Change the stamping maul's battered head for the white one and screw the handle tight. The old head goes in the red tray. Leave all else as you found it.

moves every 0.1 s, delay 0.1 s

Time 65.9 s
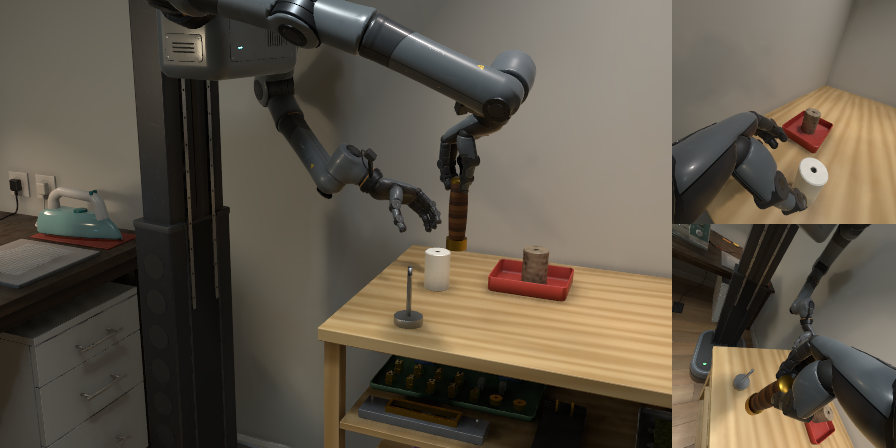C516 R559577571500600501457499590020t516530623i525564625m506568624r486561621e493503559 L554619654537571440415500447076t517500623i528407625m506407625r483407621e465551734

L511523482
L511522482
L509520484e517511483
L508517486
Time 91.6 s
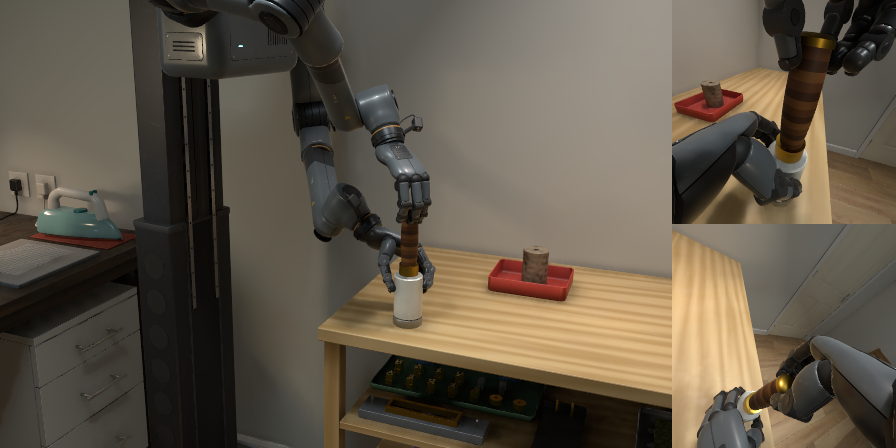C516 R540596590500600501533501406021t517528623i525565625m506565625r486560621e486498549 L542631591511574433401501485048t517485623i526421625m506419625r485427621e490565699

R500501500499550500500 Li500517497r498501500
R501501500500541501500e501529515 Li500517497r498501500
R501500501500529501500e488546510 Li500517497r498501500
R500500499499515500500e485540505 Li500517497r498501500
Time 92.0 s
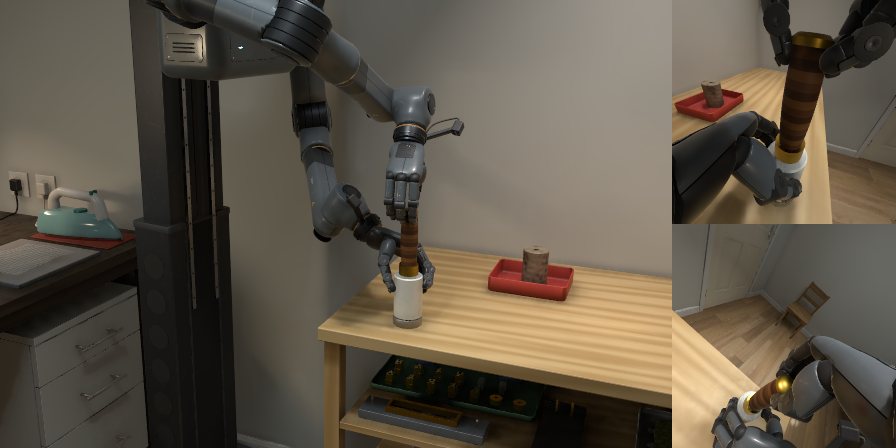C516 R540596591500600501467501406021t517528623i525565625m506565625r486560621e490511557 L542631591511574433401501484048t517485623i526421625m506419625r485427621e489566699

Li500517497r498501500
Li500517497r498501500
R500500500500499500500 Li500517497r498501500
Rt503521493i499488496m500493497 Li500517497r498501500
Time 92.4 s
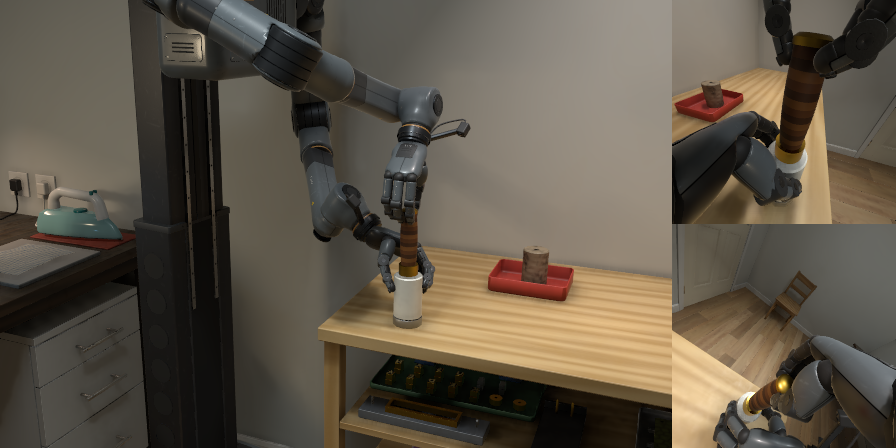C516 R540596590500600500458500409021t517528623i525565625m506565625r486560621e486521559 L541631591511574433401501484048t517485623i526421625m506419625r485427621e489566699

R501500500500494500500t501507498i500496499m500497499 Li500517497r498501500
R502500500500486500500t500499500i500501500m500501500r500501500 Li500517497r498501500
R501500500500472500500t500499500i500501500m500502500r500502500 Li500517497r498501500
R500500499500459499500t499499500i500502500m500503500r500503500 Li500517497r498501500
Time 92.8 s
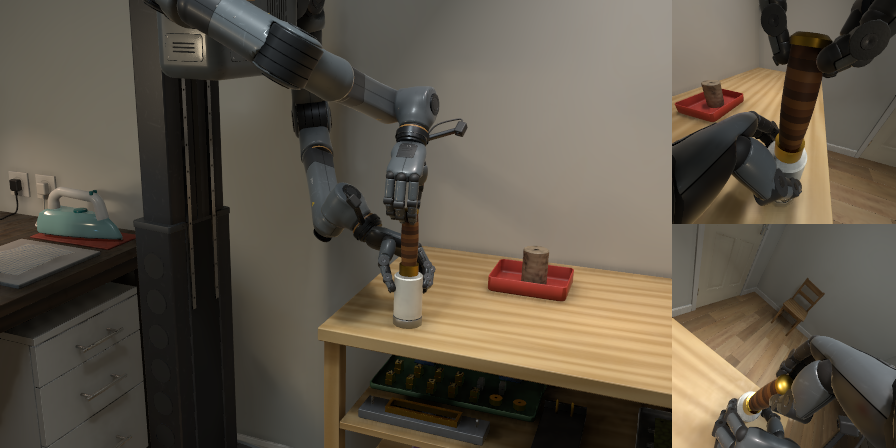C516 R540596591499600500471500404024t518525624i525566625m506566625r486560621e486520558 L542631591511574433401501484048t517485623i526421625m506419625r485427621e489566699

R499501499500450499500t499499500i500503500m500503500r500503500e492474474 Li500517497r498501500
R499500499500444500500t499496500i501506500m500505500r499507500 Li500517497r498501500
R499500499500442500500t499496500m500505500r499510500e485467471 Li500517497r498501500
R499500500500442500500i500503500 Li500517497r498501500
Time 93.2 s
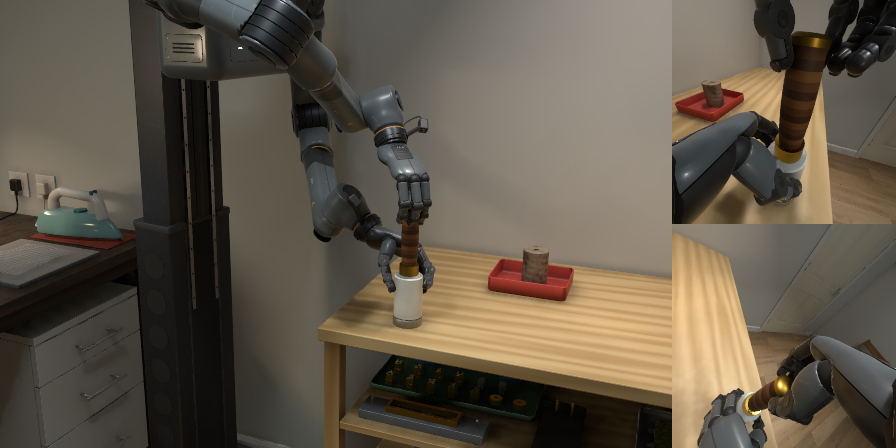C516 R541596590500600500545500410033t517522624i526571625m506570625r486566621e482511548 L542631591511574433401501484048t517485623i526421625m506419625r485427621e489566699

R499499501500442500500e479468474 Li500517497r498501500
R498499501501442500500t500501500 Li500517497r498501500
R498499501501442500500t500501500e479471481 Li500517497r498501500
R498499501501442500500 Li500517497r498501500
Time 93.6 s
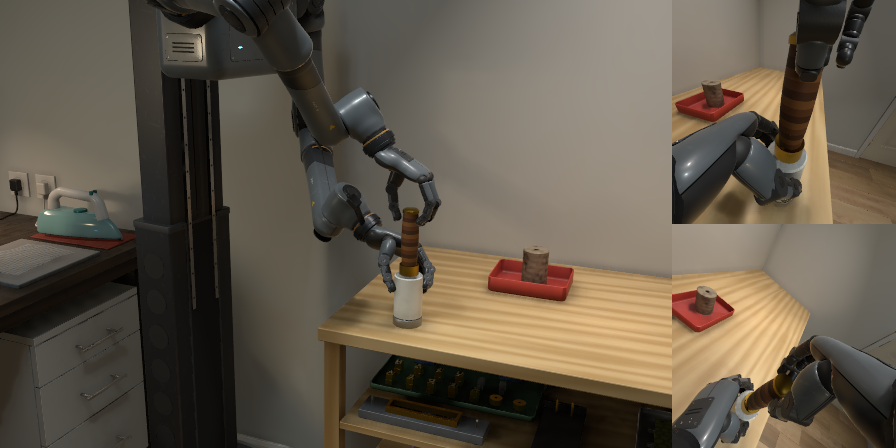C516 R541596590500600500597500474036t517520624i526573625m506573625r485573621e474498537 L542631591511574433401501484048t517485623i526421625m506419625r485427621e489565699

R499499501501442500500 Li500517497r498501500
R499499501501442500500 Li500517497r498501500
R499499500500442500500 Li500517497r498501500
R498499500500442501500 Li500517497r498501500
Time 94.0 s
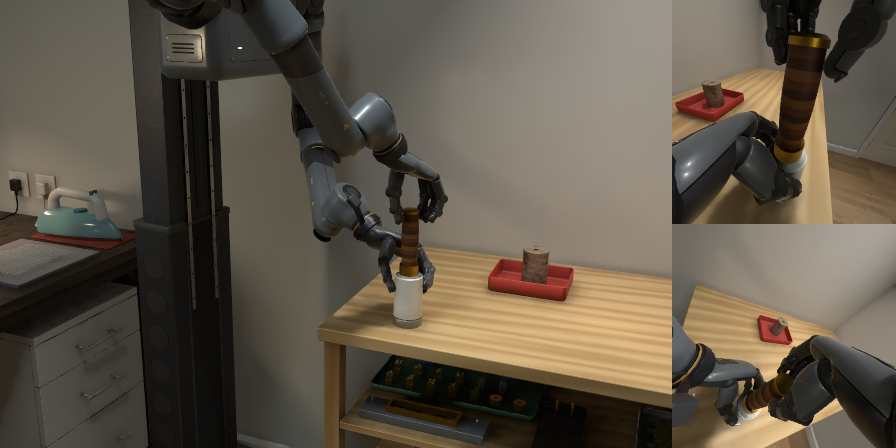C516 R541597590500600500583500556036t517521624i526573625m506573625r485573621e470489534 L542631591511574433401501484048t517484623i526421625m506419625r485427621e489566699

R499499501500442501500e524501517 Li500517497r498501500
R499499500501441501500 Li500517497r498501500
R497500499500442501500 Li500517497r498501500
R498499500500442501500 Li500517497r498501500
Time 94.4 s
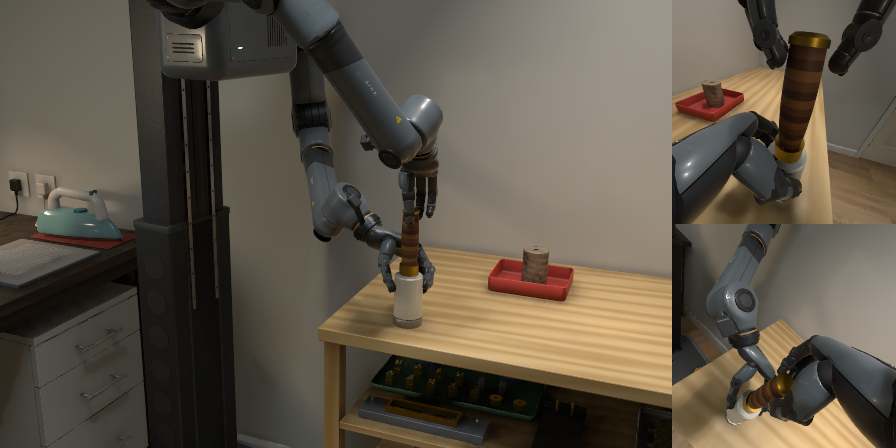C516 R541597591500600500511500599036t517521624i526573625m506573625r485573621e480490541 L542631591511574433401501484048t517485623i526421625m506419625r485427621e489566699

R499499500500442501500 Lt502470493i500517497r498501500
R499499500499442501500 Li500517497r498501500
R498500500499442501500e522519539 Li500517497r498501500
R498499500499444501500e518518536 Li500517497r498501500
